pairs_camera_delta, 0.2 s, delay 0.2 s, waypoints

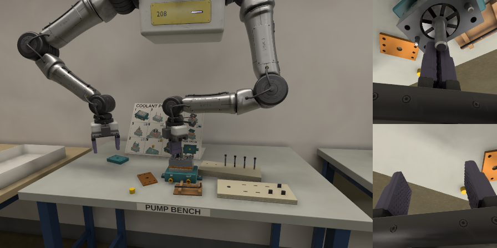R -319 94 780, 1 98 20, 89 -10 45, 72. L -43 103 757, 1 98 21, 59 16 -79, 3. Base. Camera 1240, -1 -98 -21

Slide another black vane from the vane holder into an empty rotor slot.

R: position x=+0 y=+0 z=+0 rotation rx=-0.1 ry=-0.7 rz=-0.1 | L: position x=+0 y=+1 z=+1 rotation rx=+0.0 ry=+0.1 rz=+0.0 grip=-3 | base forward=+0 left=+0 turn_left=+0.0
